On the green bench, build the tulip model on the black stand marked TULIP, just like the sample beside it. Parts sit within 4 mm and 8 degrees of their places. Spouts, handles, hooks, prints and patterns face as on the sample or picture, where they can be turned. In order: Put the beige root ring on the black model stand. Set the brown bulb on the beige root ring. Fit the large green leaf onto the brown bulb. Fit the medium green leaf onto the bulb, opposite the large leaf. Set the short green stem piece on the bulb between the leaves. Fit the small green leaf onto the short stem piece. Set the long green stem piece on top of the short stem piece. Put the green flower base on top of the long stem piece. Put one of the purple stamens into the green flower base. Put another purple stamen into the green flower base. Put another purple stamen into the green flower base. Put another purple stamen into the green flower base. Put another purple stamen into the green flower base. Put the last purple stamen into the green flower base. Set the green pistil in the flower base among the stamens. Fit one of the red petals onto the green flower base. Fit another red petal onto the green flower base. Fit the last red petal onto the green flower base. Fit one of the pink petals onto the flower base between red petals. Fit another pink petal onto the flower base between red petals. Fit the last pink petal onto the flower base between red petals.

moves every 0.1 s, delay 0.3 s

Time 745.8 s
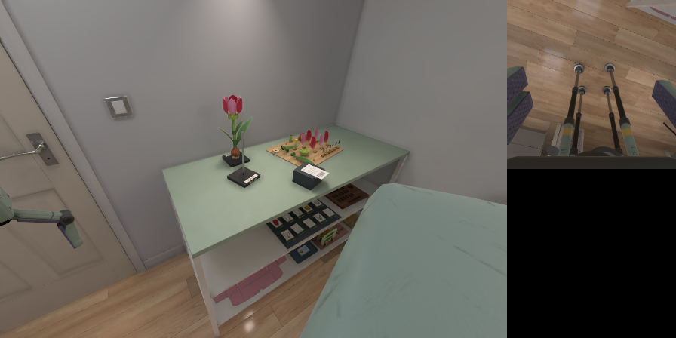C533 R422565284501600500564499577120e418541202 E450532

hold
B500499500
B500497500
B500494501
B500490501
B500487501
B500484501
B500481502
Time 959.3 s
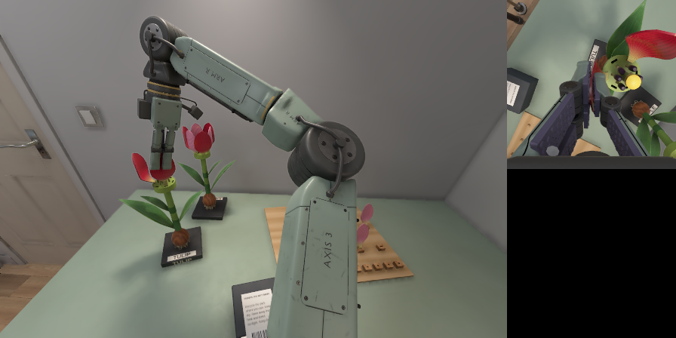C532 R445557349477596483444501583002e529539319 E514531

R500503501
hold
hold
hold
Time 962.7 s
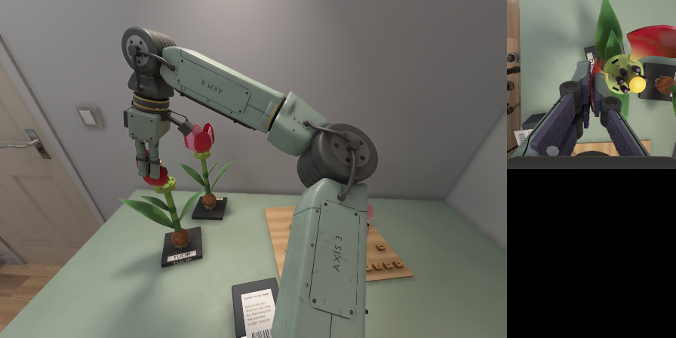C532 R439561347472596498499502600002e533539318 E514531

R500502500
R500503500
hold
hold
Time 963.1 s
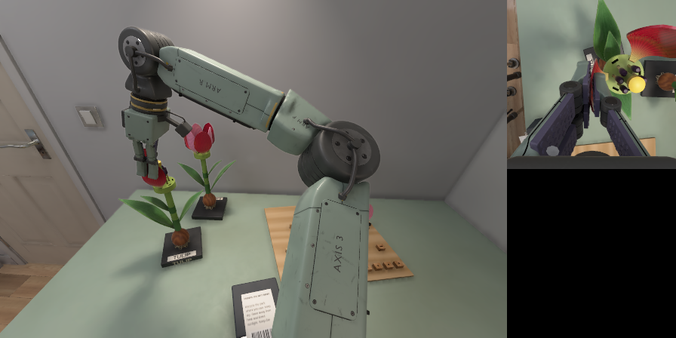C532 R438561347472596499503502600002e533538317 E514531

R501501501
R501501501500500500510
hold
hold
hold
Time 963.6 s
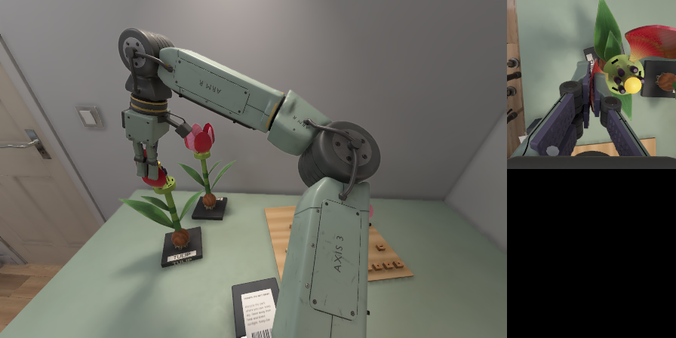C532 R438561347472596499503502600002e533538317 E514531

hold
hold
hold
R503487500
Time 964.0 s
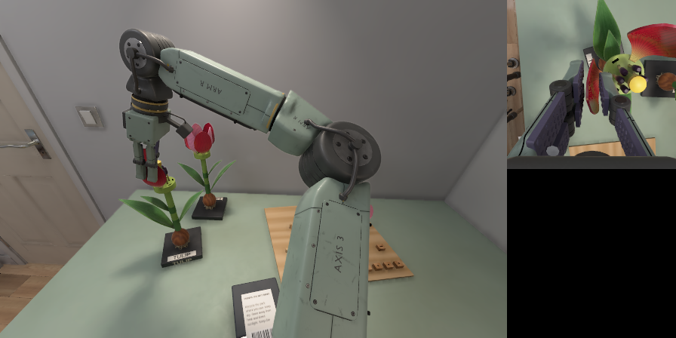C532 R439562347472596499503502600016e533539317 E514531

R507474500
R509467500
R510467500
R509470500
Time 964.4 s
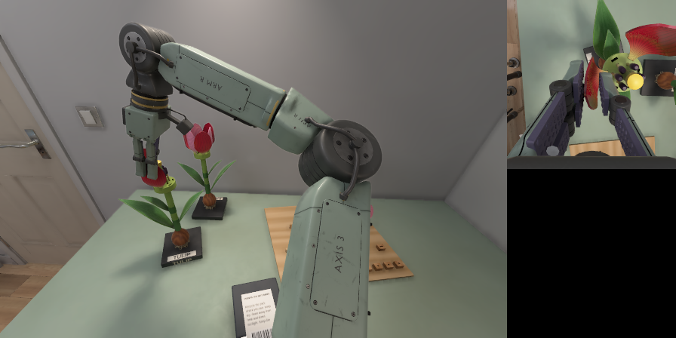C532 R440558347472596499503502600016e533538316 E514531

R510475501500500500508e495495498
R522494505e510506500
R538514510500499499500e529515499
R552525513500498499500e541521496
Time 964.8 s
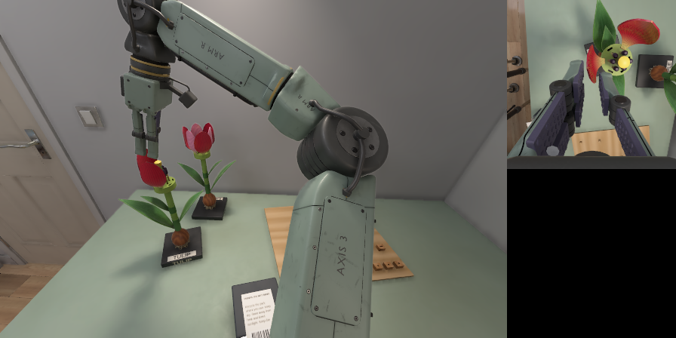C532 R444545347471596499503502600016e531532313 E514531

R558528514499498499500e544524493
R560529514e541525491
R560528515499499498500e538525489
R561529515499498498500e535526488
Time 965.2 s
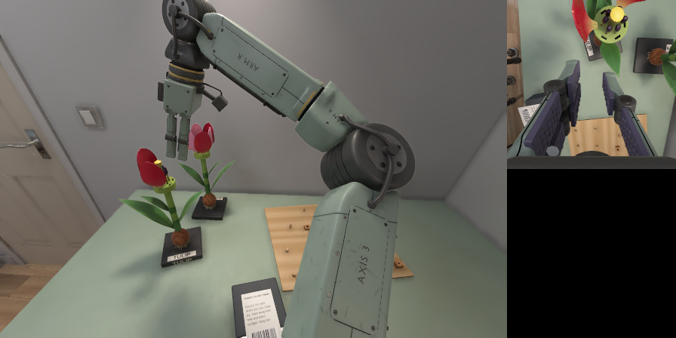C532 R461550351472596499501501600024e541537312 E514531

R559529514e533517482
R560529514500498499500e531511477
R561528515500498498500
R560529515e522508480
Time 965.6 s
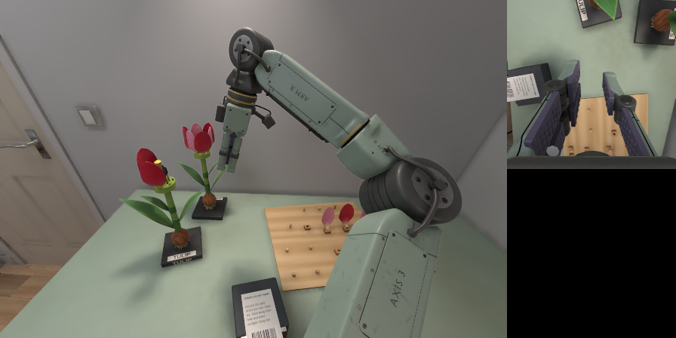C532 R487563358473596497499503600024e559549308 E514531

R560530515499499498500e520507479
R560528514500498499500e517510484
R560528514500498499500e513506486
R560529515500498498500e510504488
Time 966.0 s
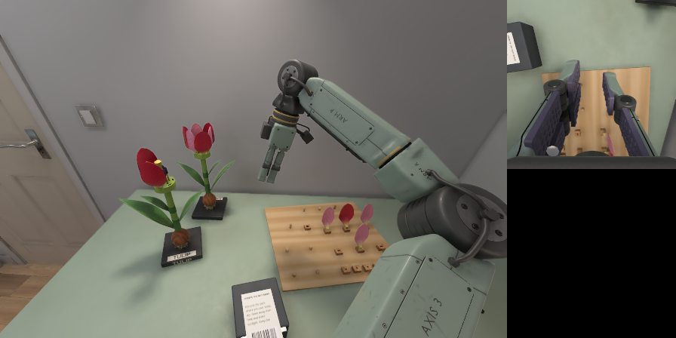C532 R516577365475597496496503600024e573555296 E514531

R561529515
R561529515500499499500e505506496
R561529515500499498500e502504499
R560528515500498498500e499506506
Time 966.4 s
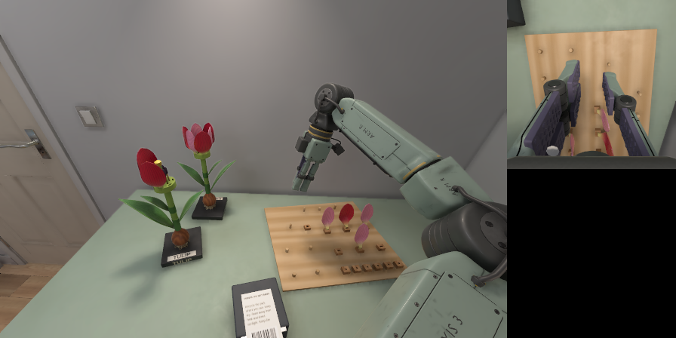C532 R542589371477597495494504600024e578559291 E514531

R558528515e498514511
R560529516500499498500e494516516
R557528516500499498500e488514522
R550524514500499498500
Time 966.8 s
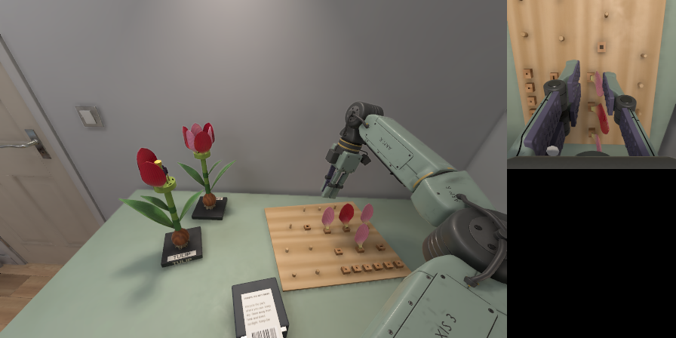C532 R565600376478597493491505599024e578561292 E514531

R539519511
R522510507501499498500
hold
hold
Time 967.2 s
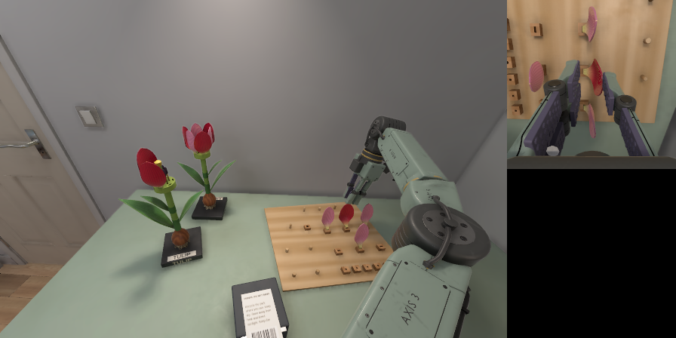C532 R588612382479597492490506599024e574567301 E514531

R499500501
R500500501500501501500
R502499500500508504500
R505499499501515507500
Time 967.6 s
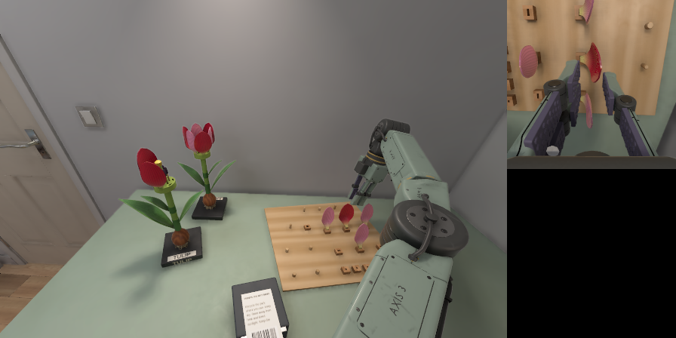C532 R592613383480598493489505599024e571568305 E514531

R507499497501517509500
R506499498500515509500
R502499499500509506500
hold
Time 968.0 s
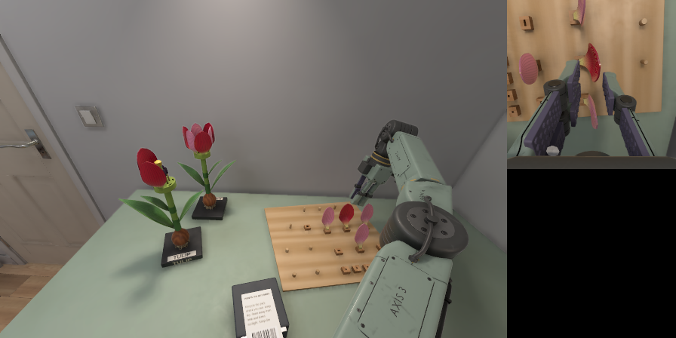C532 R594613382472596497503504600024e571569305 E514531

hold
hold
R496511502
R492523503
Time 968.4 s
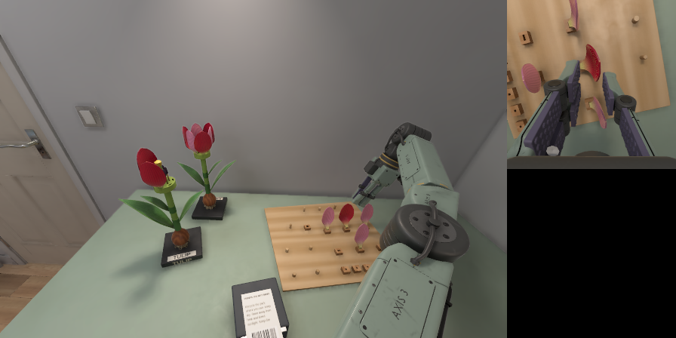C532 R595613382465594500514505599024e572571304 E514531

R490528502
R490525501
R492520501
R495515501
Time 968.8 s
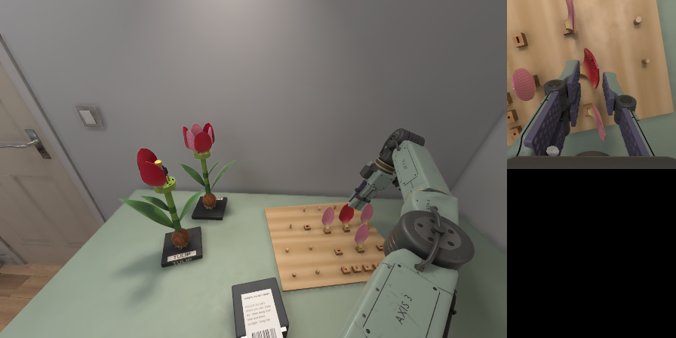C532 R592619383466594500514505599024e573573303 E514531

R498508500
hold
hold
R500499500500500499483
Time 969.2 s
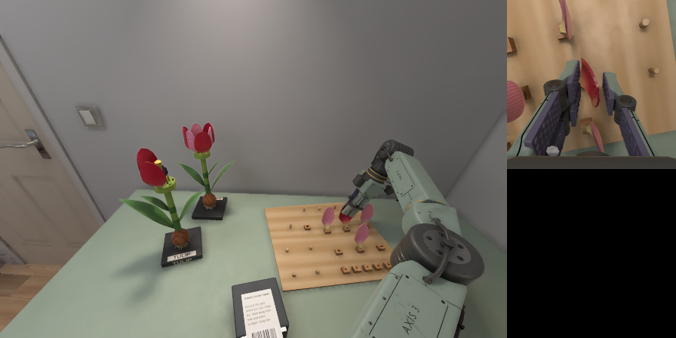C532 R589627383466594500514505599024e577578299 E514531

hold
hold
hold
hold
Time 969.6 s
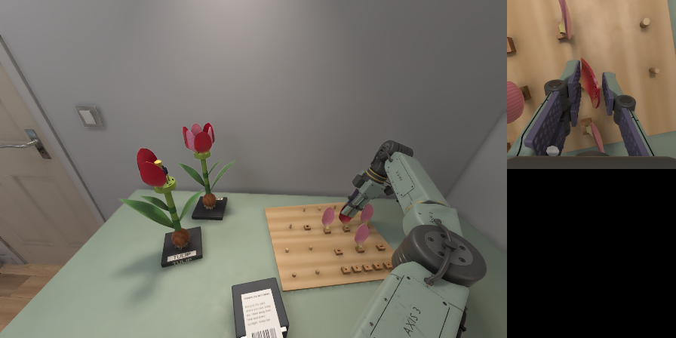C532 R589627383466594500514505599018e577578299 E514531

R499501501500501501500
hold
R499502500
hold
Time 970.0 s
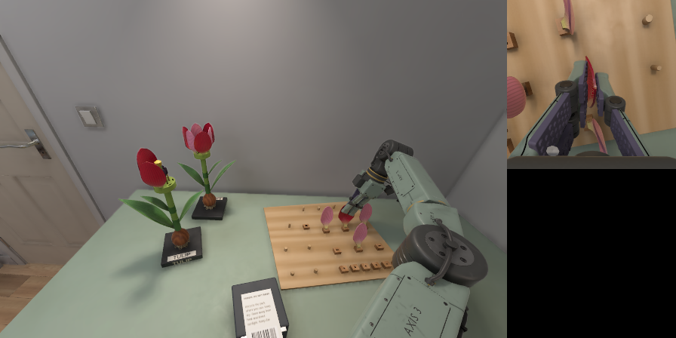C532 R590626383467594500514504599007e577578299 E514531

hold
R499489502
R499474503
R498454502502499501500
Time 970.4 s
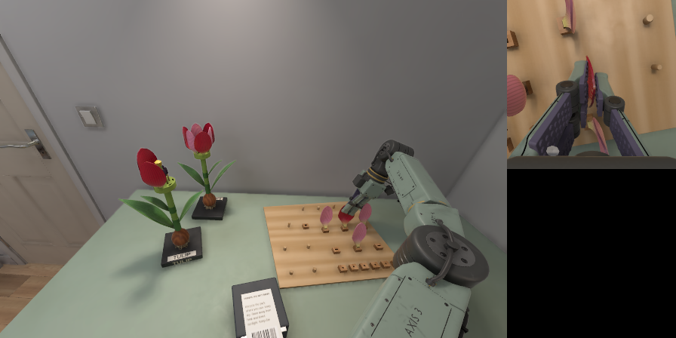C532 R590626383466594501514504599007e577578299 E514531

R497442500505496502500
R488444499509485502500
R476453498513473501500
R469467496515467499500
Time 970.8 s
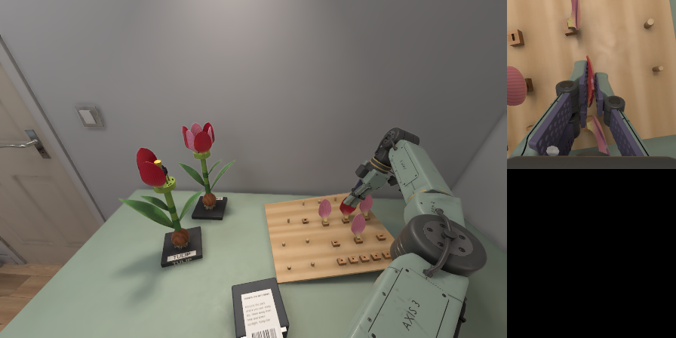C532 R589611384465594503511501599007e575570300 E514531

R467473495516464499500
R467479494515464498500
R466483495515463498500
R467486496515463497500
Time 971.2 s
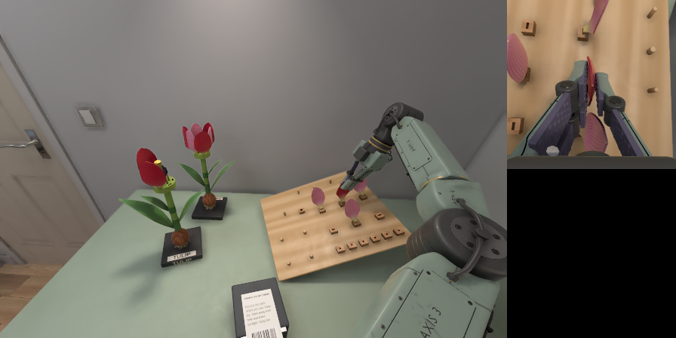C532 R577596383466594507467481592007e578564294 E514531

R467487496515463496500
R467487496515463495500
R467488496514464495500
R466493497513463495500
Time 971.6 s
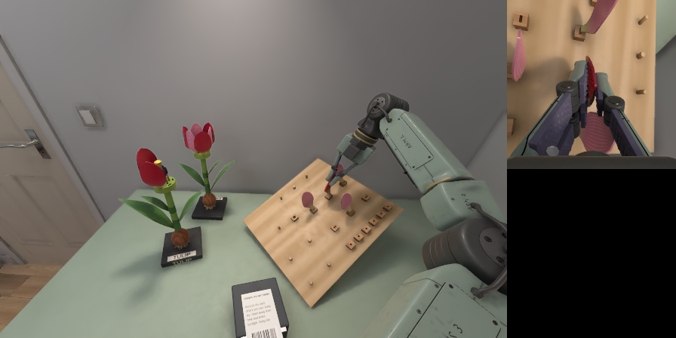C532 R564590381466594510428468562007e580564291 E514531

R467493497513463495500
R467491496514464495500e498494502
R467489496514464494500e498492499
R467489496513464494500e496495504
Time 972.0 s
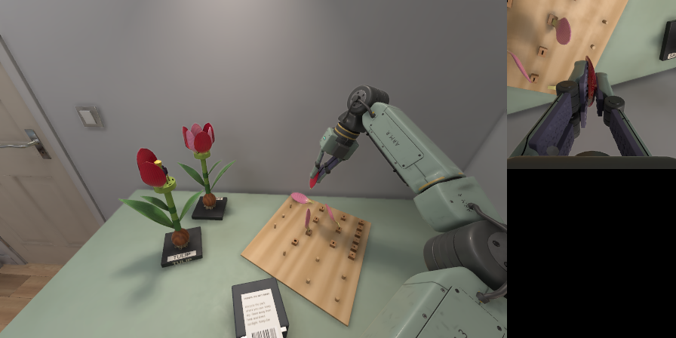C532 R548585379468594512405468500007e580565291 E514531

R467490496513464494500
R467490496513464494500
R468489497512464493500
R467489497512464493500
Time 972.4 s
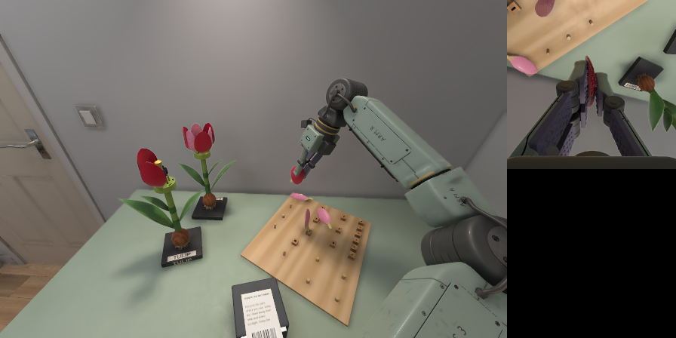C532 R536581378470594514415480452006e579562291 E514531

R467490496512464493500
R467490496512464492500
R467489497512464492500
R466489496512463492500
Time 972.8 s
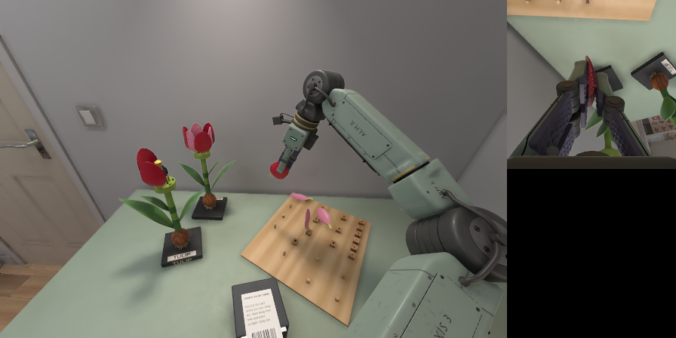C532 R521576376472595517452501413006e576562296 E514531

R468490496512464492500e489486507
R467489496512464492500e487483507
R467489496511464491500
R466490497511463491500
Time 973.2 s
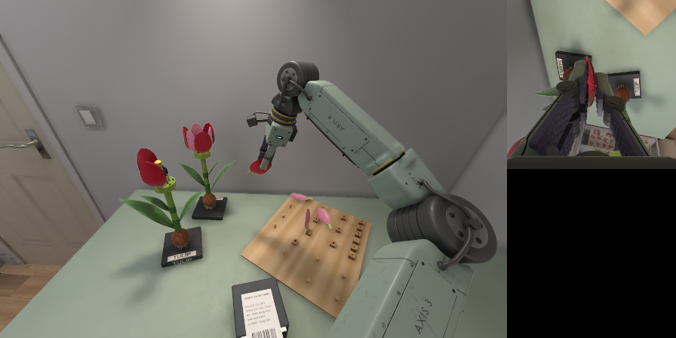C532 R507572375474595519505521402006e571561301 E514531

R466490497511463491500
R466488496511463490500
R467488496511464490500
R466489496511463490500
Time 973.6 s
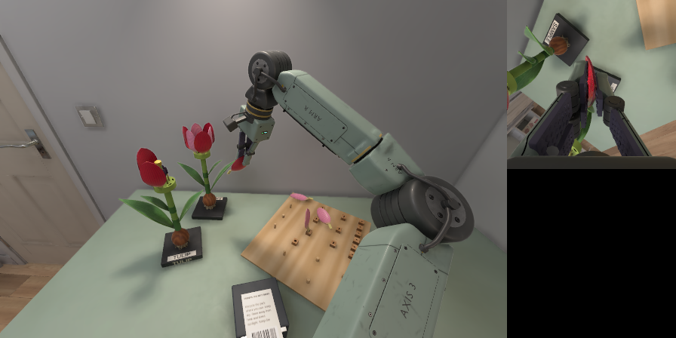C532 R493567373476595521557532424006e565556306 E514531

R467490497511463489500
R467489496510464489500
R467489496510464489500
R466489496510463489500
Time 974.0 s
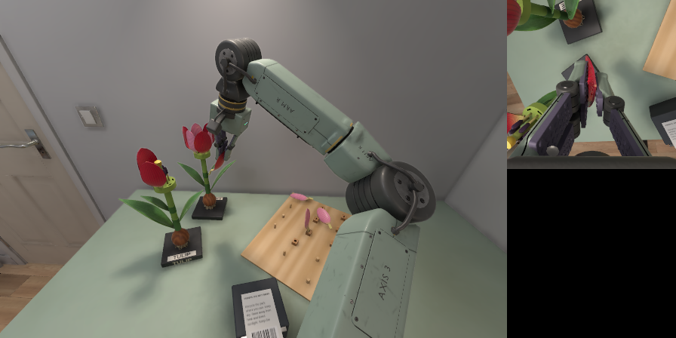C532 R476562371478594525594527478006e553552314 E514531

R467489496509464489500
R471490497508468489500
R473492497508472491500
R477496493505484495500
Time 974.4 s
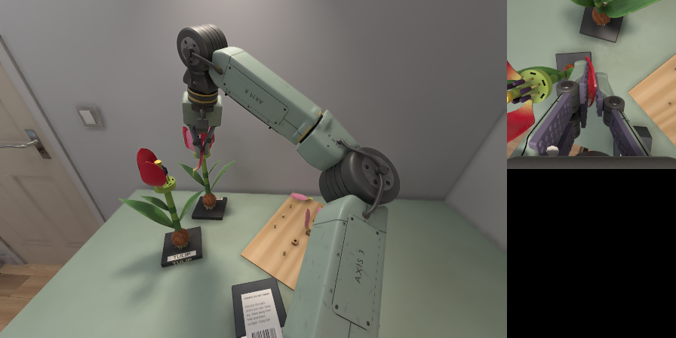C532 R464558370480594527596513526006e545549318 E514531

R480500490
R482503489500499500500
R484504490
R491503494
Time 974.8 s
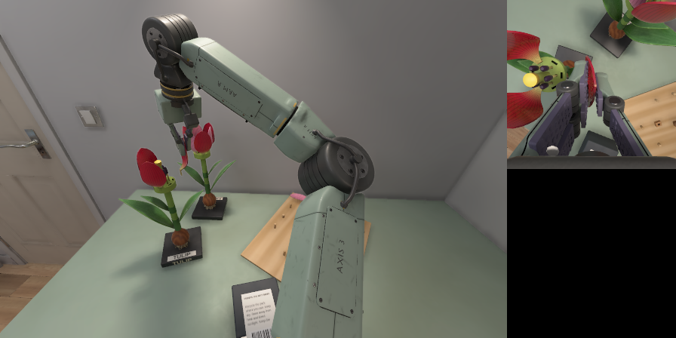C532 R453555367481594529583499556006e535546320 E514531

hold
hold
hold
R500501501502500499500
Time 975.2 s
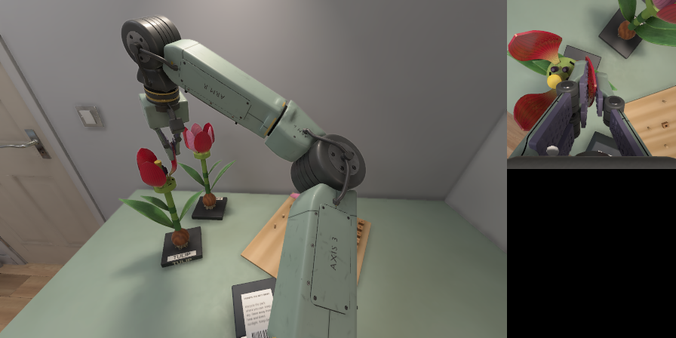C532 R447556364481594528582499557006e532545321 E514531

R501502502504500498500
hold
R500501501501501500500
hold
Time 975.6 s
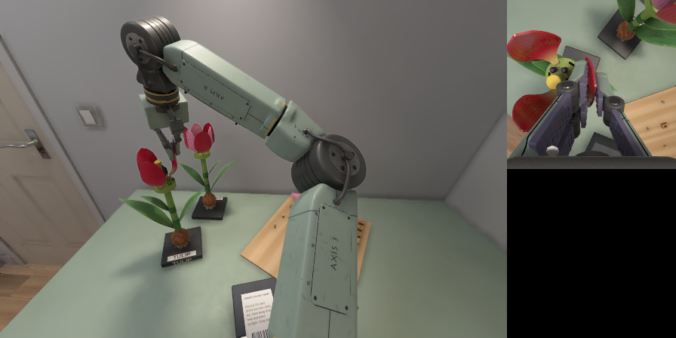C532 R447556364482594530582498557006e532545321 E514531

hold
R501498499
R501497499
R501497499
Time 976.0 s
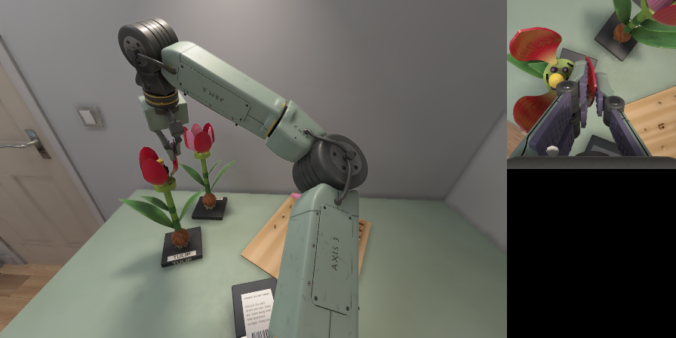C532 R448557365483593532583496556006e533545321 E514531

hold
hold
hold
hold
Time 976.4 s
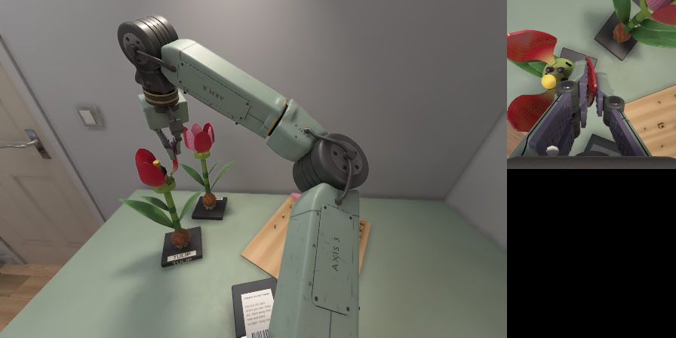C532 R448556364483593532583496556006e533544321 E514531

hold
hold
R500500501
hold
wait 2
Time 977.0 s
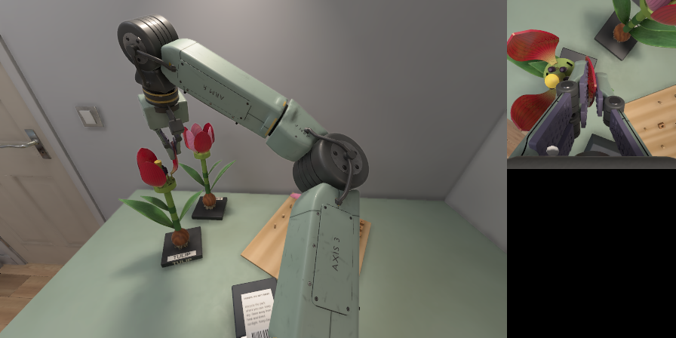C532 R448556364483593532583496556006e533544321 E514531

R500501500
R500502500
R500503500
R500503500
R500504500
R499504500
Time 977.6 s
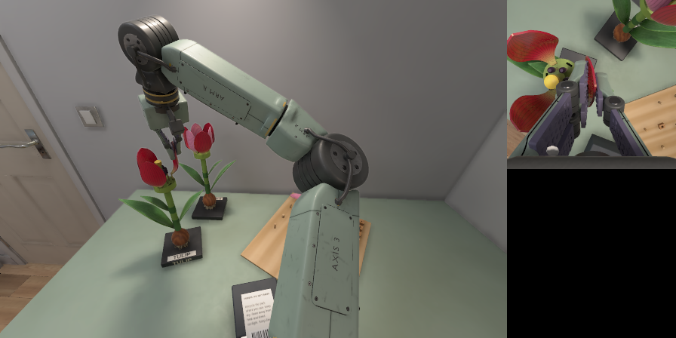C532 R448556364483593532583496556006e533545321 E514531

R499503500
hold
hold
R499504499
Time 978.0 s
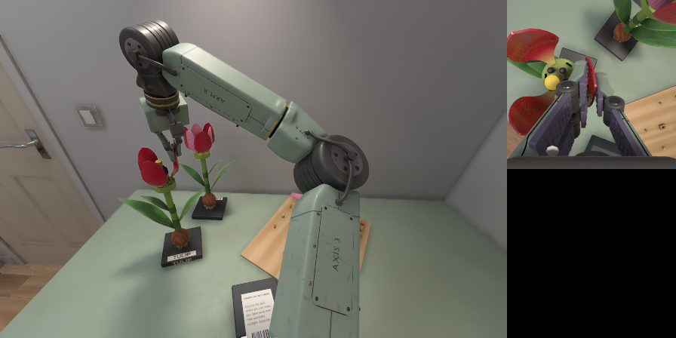C532 R448557364483593532583496556006e533545321 E514531

R498506499
R497507499
R497508499
R497508499
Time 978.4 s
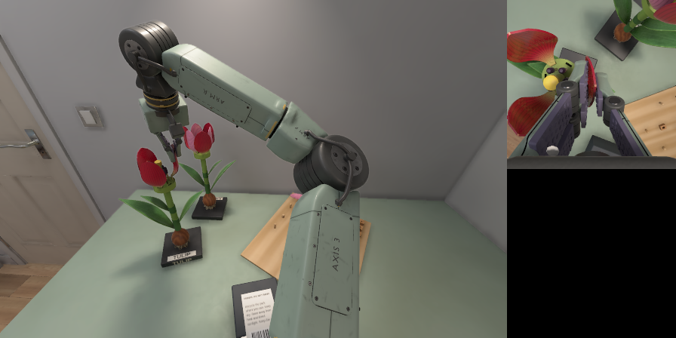C532 R448558364483593532583496556006e533545321 E514531

R497507499
hold
hold
hold
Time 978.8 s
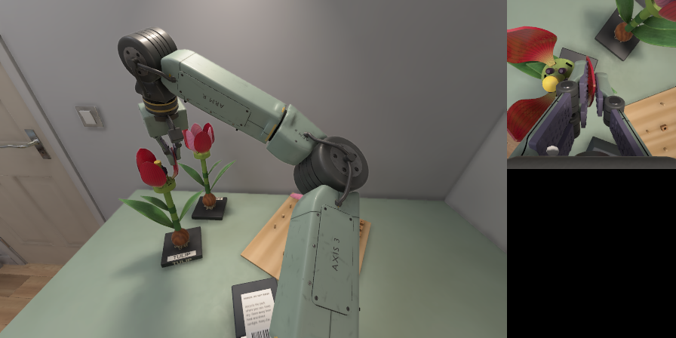C532 R447560364483593533583496556007e533546321 E514531

R500503500
R502502501499499500516
hold
R501501501
hold
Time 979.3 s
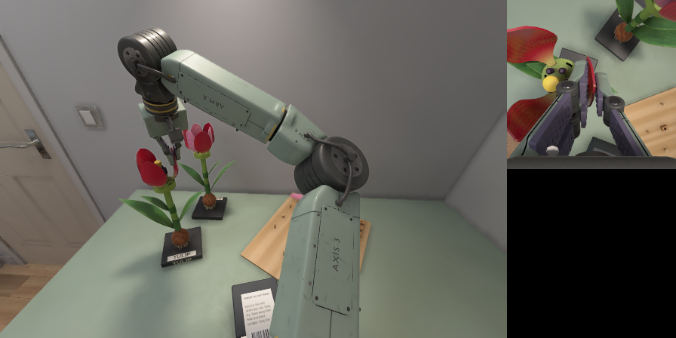C532 R447560364483593533583496556006e534546321 E514531

hold
hold
hold
hold
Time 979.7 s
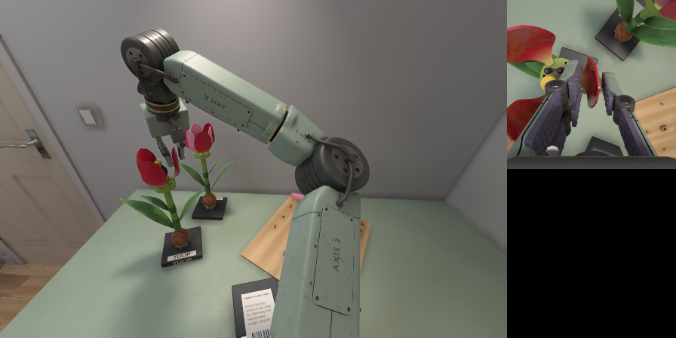C532 R448560364483593532583496556023e534547321 E514531

R509493486
R518487473
R522484467
R523487471499501500517
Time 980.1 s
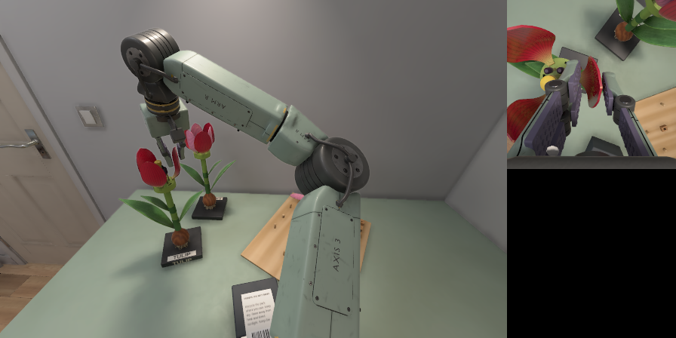C532 R448560364483593532583496556023e534547321 E514531

R531501485496508501500e522506492
R540515499493515502500
R551525506490520503500e539510480
R557528508489523503500e543506472
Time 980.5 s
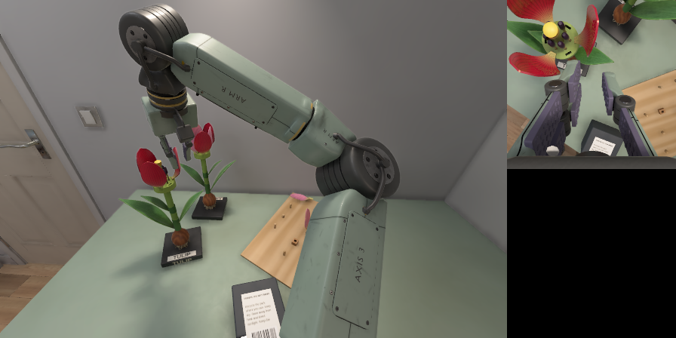C532 R458554351483593532584497555024e542544317 E514531

R560528507489524502500
R560528508490525501500e535513475
R561529508490525501500e532504468
R561529508490525500500e528501468
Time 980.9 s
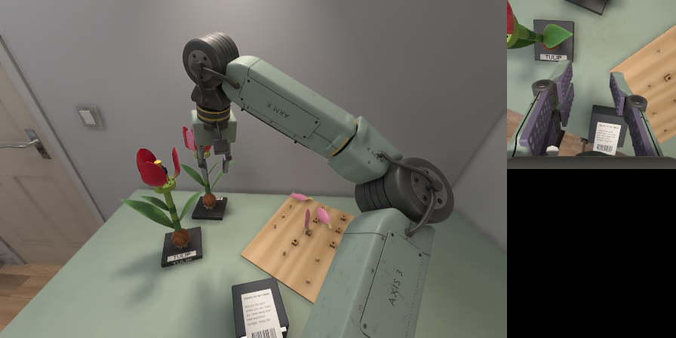C532 R483566354488597522597507523040e562551307 E514531

R559528507491525499500
R559528508492525498500
R559528508492525498500
R558527507492524498500
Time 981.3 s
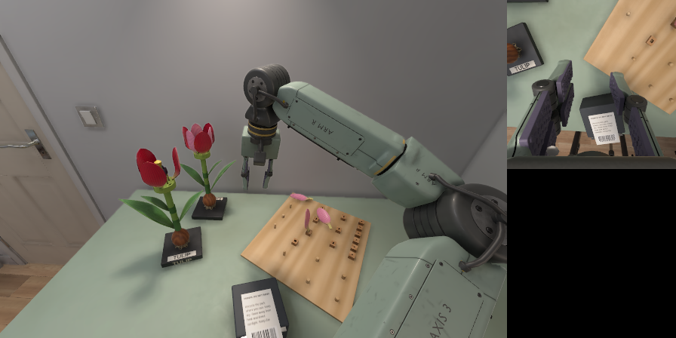C532 R509579358493599512598508484039e574554294 E514531

R550524507494521497500e507494483
R540519506495517497500e503488485
R521509502498509498500e501492492
R507503501
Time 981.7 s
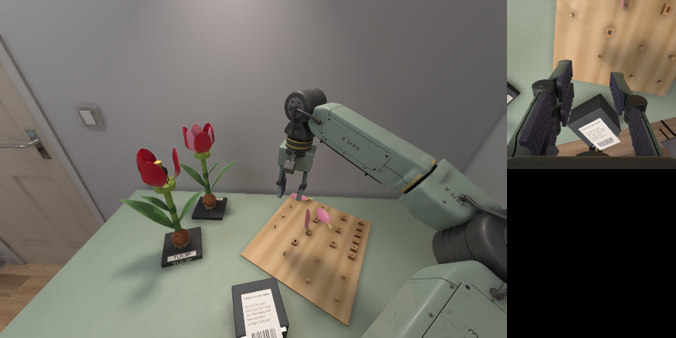C532 R533591361498600501587502451040e580556286 E514531

hold
hold
hold
hold
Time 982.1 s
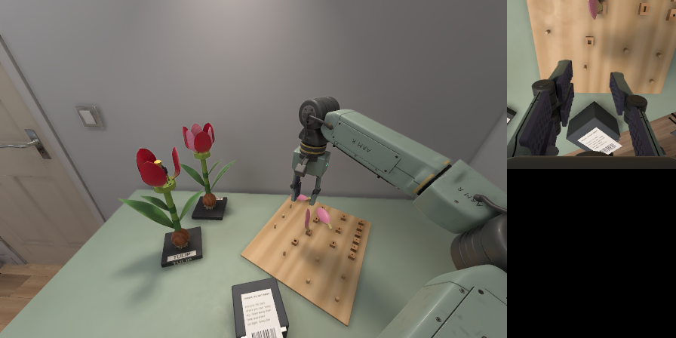C532 R539593361500600499583500444040e580554284 E514531

R500518500
R500537500500501500500
R500549500
R499552500
R499554499
